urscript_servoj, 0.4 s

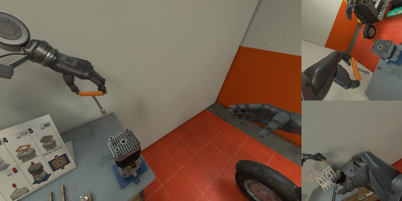R joints 25 127 -62 118 33 60 137, 279 -353 371, 0 98 -17, 100 -2 -6, 96, tips 15 -12 123, 21 106 124, 4 106 125, -13 107 122, -28 104 102. L joints 129 49 -110 96 135 -61 -55, 461 152 413, 29 -2 -96, 1 100 -2, 67, tips 15 -6 125, 24 -99 124, 6 -78 124, -10 -43 56, -22 -42 51. Torso joints 383. Base. Camera 76 -14 639, 79 -12 -61, -15 -99 0
servoj([0.4434, 2.2209, -1.0791, 2.0547, 0.5843, 1.0521, 2.3875]) # right
rq_move(0) # right
set_thumb([0.015, -0.012, 0.123]) # right
set_index([0.021, 0.106, 0.124]) # right
set_middle([0.004, 0.106, 0.125]) # right
set_ring([-0.013, 0.107, 0.122]) # right
set_little([-0.028, 0.104, 0.102]) # right
servoj([2.2529, 0.8497, -1.9230, 1.6712, 2.3518, -1.0617, -0.9675]) # left
rq_move(76) # left
set_thumb([0.015, -0.006, 0.125]) # left
set_index([0.024, -0.099, 0.124]) # left
set_middle([0.006, -0.078, 0.124]) # left
set_ring([-0.010, -0.043, 0.056]) # left
set_little([-0.022, -0.042, 0.051]) # left
set_torso([0.383])
set_base([0.000, 0.000, 0.0000])

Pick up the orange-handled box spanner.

servoj([2.2524, 0.7751, -1.8426, 1.7161, 2.5157, -1.2416, -0.9415]) # left
rq_move(116) # left
set_thumb([0.017, -0.030, 0.122]) # left
set_index([0.022, -0.075, 0.125]) # left
set_base([0.000, 0.000, 0.0001])
